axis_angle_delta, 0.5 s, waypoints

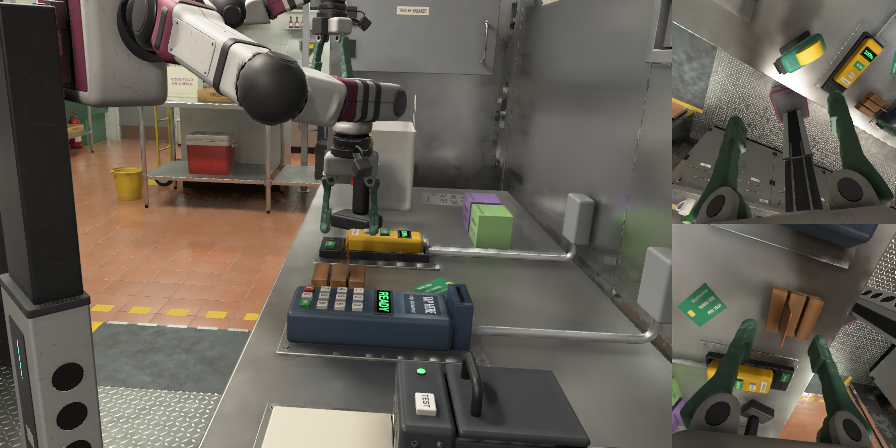R 286 -399 121, 1 0 -100, -70 72 -1, 66. L 523 -63 355, 0 0 -100, 0 -100 0, 100. Camera -361 -1099 397, 64 72 -28, 76 -65 3

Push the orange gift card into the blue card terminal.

right position: 0.1 -0.1 -4.0; gripper: 2.6
left position: 0.0 0.0 0.0
